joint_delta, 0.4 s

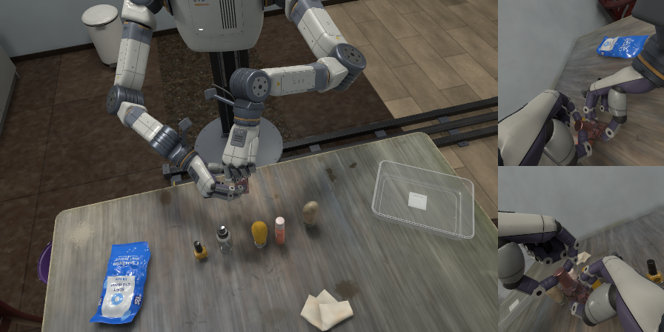R joints 45 17 -44 83 -117 38 -127, 654 67 144, -5 91 -42, 100 6 0, 16, tips 15 28 124, 23 60 125, 6 59 125, -10 40 59, -21 40 53. L joints 75 25 -62 88 49 -82 28, 656 74 190, 5 13 -99, -91 41 0, 6, tips 18 -32 106, 18 -61 108, 6 -45 63, -10 -43 56, -22 -42 51. Torso joints 576. Base. Camera 1157 131 888, -60 -5 -80, 0 100 -6

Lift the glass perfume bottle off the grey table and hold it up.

R500500500500500499500484t503529489i498487495m499484492r499501498l500501498 L482515528498523512566508t500507501i499493500m500500501r500500501l500500500 B500500500
